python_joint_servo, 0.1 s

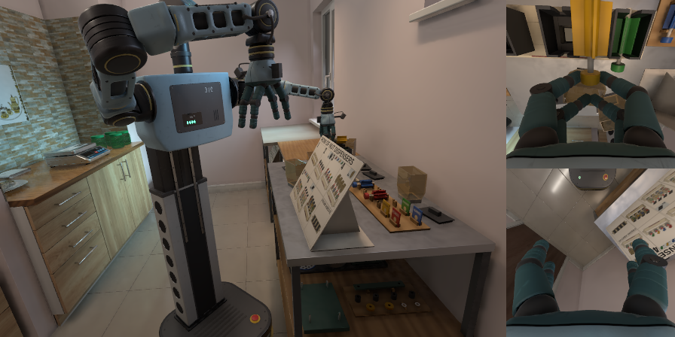R joints 116 20 -91 95 115 -96 -14, 411 -18 410, 0 0 -100, 0 100 0, 112, tips 19 -66 131, 19 66 131, -19 66 131, -19 -66 131. L joints 81 119 -96 88 -85 76 -77, 206 670 194, 1 0 -100, 71 -71 1, 17, tips 19 16 130, 19 -17 130, -19 -6 127, -19 6 127. Torso joints 761. Base. Camera 847 -518 494, -67 68 -30, 73 68 -9
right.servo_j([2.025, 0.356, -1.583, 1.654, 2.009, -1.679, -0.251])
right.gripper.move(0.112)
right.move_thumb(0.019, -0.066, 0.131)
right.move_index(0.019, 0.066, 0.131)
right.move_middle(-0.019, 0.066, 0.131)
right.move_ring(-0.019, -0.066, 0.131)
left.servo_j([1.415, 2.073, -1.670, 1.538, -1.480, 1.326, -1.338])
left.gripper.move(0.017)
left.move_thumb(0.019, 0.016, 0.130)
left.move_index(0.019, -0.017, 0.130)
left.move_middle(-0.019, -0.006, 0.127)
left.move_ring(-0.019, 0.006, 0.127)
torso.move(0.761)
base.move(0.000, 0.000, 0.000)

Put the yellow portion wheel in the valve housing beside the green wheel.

right.servo_j([2.024, 0.357, -1.583, 1.653, 2.008, -1.679, -0.252])
left.servo_j([1.415, 2.091, -1.705, 1.448, -1.458, 1.302, -1.450])
left.gripper.move(0.002)
left.move_thumb(0.019, 0.002, 0.125)
left.move_index(0.019, 0.005, 0.120)
left.move_middle(-0.019, 0.005, 0.122)
left.move_ring(-0.019, -0.004, 0.122)
